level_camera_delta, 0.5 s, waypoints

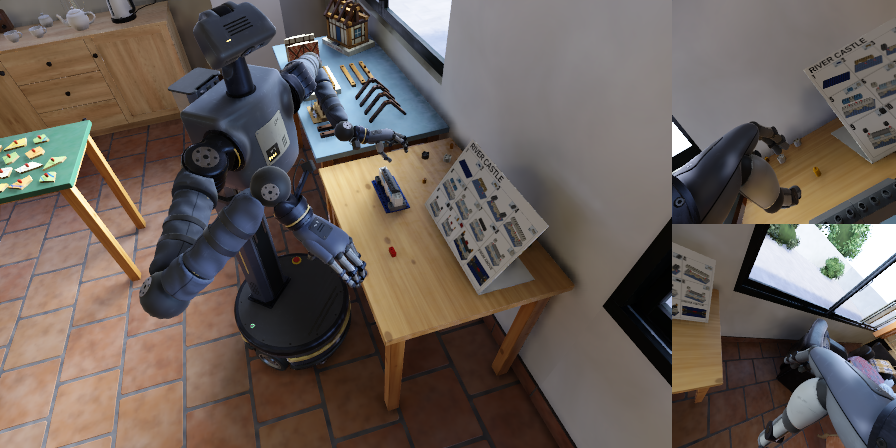R -55 654 497, 0 100 0, 90 0 -44, 96, tips 15 -12 123, 21 106 124, 4 106 125, -13 107 122, -28 104 102. L 154 930 1211, 53 84 -9, -84 51 -18, 55, tips 14 -12 124, 24 -82 126, 6 -82 125, -10 -41 65, -22 -39 59. Base. Camera 1075, -6 73 68, 100 8 0

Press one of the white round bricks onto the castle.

R500500500 L642569523500560523501t501500501i500500500m500500500r500500501l500500501 B500500500
